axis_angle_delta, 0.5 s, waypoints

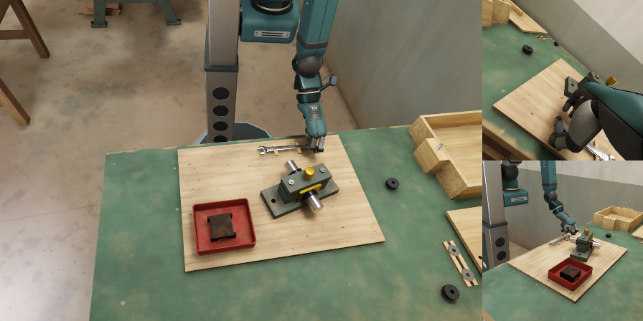R 171 -428 29, 8 -3 -100, 12 -99 4, 15, tips 17 26 107, 17 68 108, 6 44 74. Base. Camera -103 -972 725, 7 57 -82, 100 -3 7

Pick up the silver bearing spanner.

position: -5.1 0.2 5.2; rotation: -0.88 0.26 -0.40 7.5; gripper: 1.4; thumb: 0.0 0.0 0.0; index: -0.1 0.1 0.0; middle: 0.0 0.0 0.0
base: 0.0 0.0 0.0
